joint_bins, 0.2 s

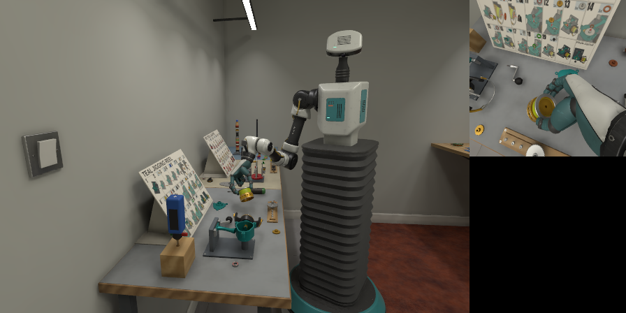R joints 5 13 117 11 -88 81, 483 -259 901, 28 58 -77, 49 -77 -40, 51, tips 15 13 124, 24 78 125, 6 80 125, -10 43 55, -22 42 51. Torso joints 390. Base. Camera 1403 432 1300, -76 -61 -21, -62 78 -2

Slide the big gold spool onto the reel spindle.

129 126 124 136 133 153 97 128 128 128 128 128 128 128 128 128 128 128 128 128 128 128 128 128 128 128
